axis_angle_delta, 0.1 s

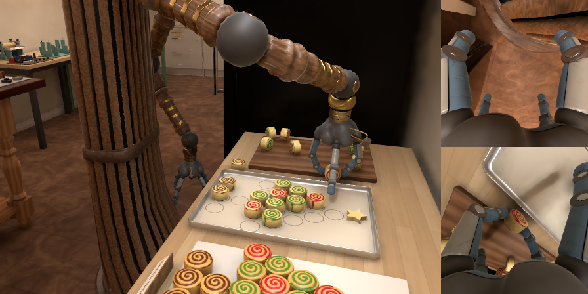R 675 -176 928, 0 8 -100, -99 10 0, 45, tips 0 -33 179, 135 0 166, 0 32 179, -135 0 166. L 65 298 524, -1 0 -100, -47 -88 0, 195, tips 0 110 179, 110 0 179, 0 -110 179, -110 0 179. Base. Camera 540 -1284 1442, -19 91 -38, 98 20 0

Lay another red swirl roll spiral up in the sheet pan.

right position: -0.2 -2.8 -0.2; rotation: -0.66 0.29 0.70 0.1; gripper: 3.0; thumb: 0.0 0.4 -0.2; index: 0.0 0.0 0.0; middle: 0.0 -0.4 -0.2; ring: 0.0 0.0 0.0
left position: 0.0 0.0 0.0
base: 0.0 0.0 0.0
